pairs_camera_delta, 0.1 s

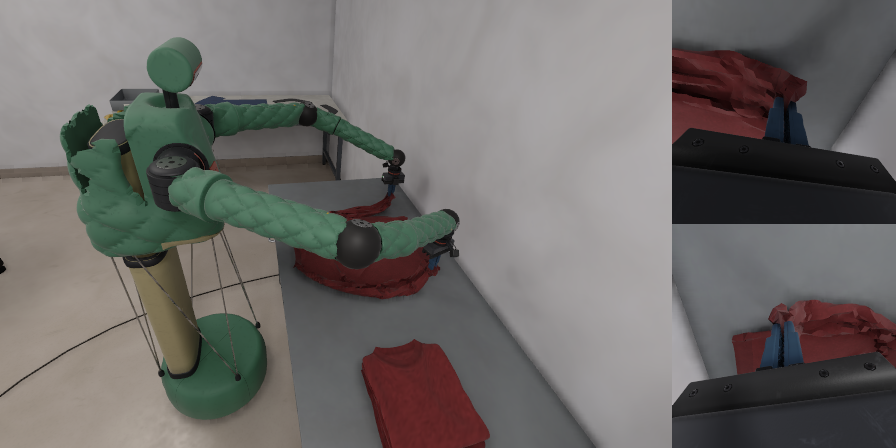R 369 159 1294, -6 81 59, -85 27 -46, 3. L 295 -164 1833, -6 81 58, 97 -9 21, 4. Base. Camera 1814, 5 -81 -58

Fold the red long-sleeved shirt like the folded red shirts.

R: position x=+1 y=+9 z=-4 rotation rx=+0.0 ry=+0.7 rz=+0.5 grip=-1 | L: position x=+6 y=+20 z=+34 rotation rx=+0.2 ry=-3.7 rz=-2.6 grip=-2 | base forward=+0 left=+0 turn_left=+0.0
